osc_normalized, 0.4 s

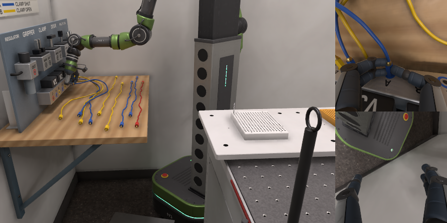R 4 -218 623, 37 16 -91, 78 48 40, 126, tips 0 -75 146, 12 74 147, -12 74 147. L 446 551 909, 33 -4 -94, -58 78 -24, 4, tips 0 8 125, 12 -13 131, -12 -14 131. Base. Camera -997 1221 1346, 67 -65 -37, -70 -71 -1

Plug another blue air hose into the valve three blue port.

[0.000, 0.000, 0.000, 0.000, 0.000, 0.000, -1.00, 0.000, 0.000, 0.000, 0.000, 0.000, 0.000, 0.000, 0.000, 0.000, -0.042, -0.043, -0.003, 0.000, 0.000, 0.000, 1.00, 0.000, 0.000, 0.000, 0.000, 0.000, 0.000, 0.000, 0.000, 0.000, 0.000, 0.000, 0.000]
